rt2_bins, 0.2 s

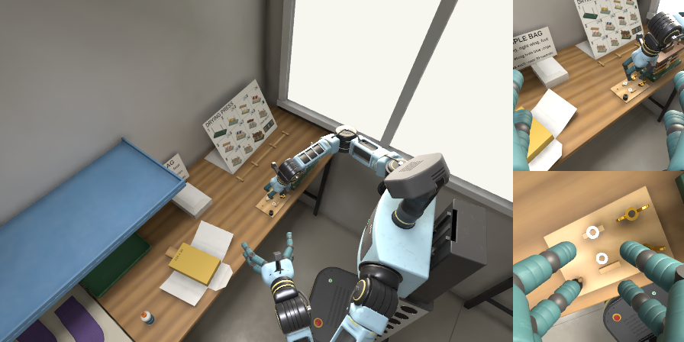R 513 -145 98, 28 -9 -96, -62 -78 -11, 32, tips 19 -24 131, 19 24 131, -19 25 131, -19 -24 131. L 394 238 404, 58 -75 -33, -79 -61 -1, 112, tips 19 66 131, 19 -66 131, -19 -66 131, -19 66 131. Base. Camera 260 596 1231, 26 -56 -78, -92 -40 -1

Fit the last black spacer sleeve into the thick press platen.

0 129 149 112 114 131 107 181 128 128 128 128 128 128 128 128 128 128 128 128 128 129 128 128 128 128 0 128 128 128 128 128 128 128 128 128 128 128 128 128 128 128
